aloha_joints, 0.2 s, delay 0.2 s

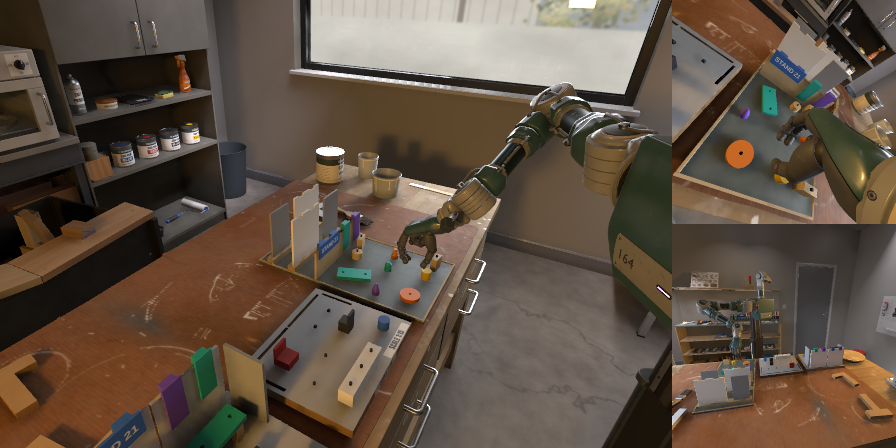R joints 76 103 -116 138 18 -60 97, 319 -380 91, 1 0 -100, 83 -56 1, 28, tips 15 25 124, 24 68 125, 6 69 125, -10 40 66, -21 39 60. Torso joints 797. Base. Camera 536 458 656, -2 -87 -49, -100 0 2
[1.329, 1.798, -2.016, 2.403, 0.316, -1.039, 1.694, 0.30, 0.015, 0.025, 0.124, 0.024, 0.068, 0.125, 0.006, 0.069, 0.125, -0.010, 0.040, 0.066, -0.021, 0.039, 0.060, 0.797, 0.000, 0.000, 0.000]

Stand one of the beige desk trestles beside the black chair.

[1.315, 2.059, -2.078, 2.345, 0.277, -0.792, 1.565, 0.29, 0.015, 0.025, 0.124, 0.023, 0.068, 0.125, 0.006, 0.069, 0.125, -0.010, 0.040, 0.066, -0.020, 0.039, 0.060, 0.800, 0.000, 0.000, 0.000]
